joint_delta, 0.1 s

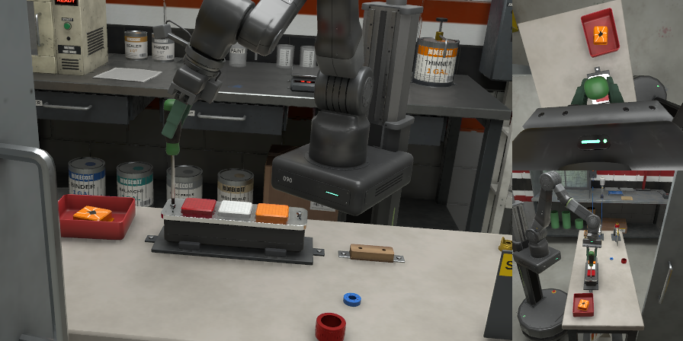R joints -11 31 86 -27 59 87, 594 -42 231, 17 -36 -92, -89 -45 1, 33. Torso joints 527. Base. Camera 1318 696 546, -75 -56 -36, -62 79 5

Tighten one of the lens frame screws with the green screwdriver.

R496549423522628724490 B500500500
